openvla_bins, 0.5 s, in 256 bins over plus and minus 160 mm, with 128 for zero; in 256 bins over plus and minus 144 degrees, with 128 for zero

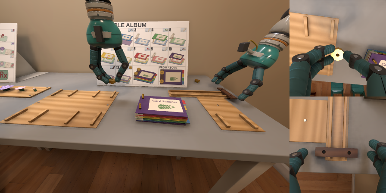R 316 -36 368, -44 77 47, -2 -53 85, 114, tips 0 -66 146, 12 65 147, -12 65 147. L -106 -60 313, 0 87 50, 100 0 1, 15, tips 0 18 145, 12 -13 146, -12 -15 146. Base. Head -3 30. Camera 188, 0 -87 -50

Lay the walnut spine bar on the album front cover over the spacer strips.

128 138 132 128 127 128 173 128 139 128 128 114 128 128 113 128 128 128 128 128 128 128 0 128 128 128 128 128 128 128 128 128 128 128 128 128 128
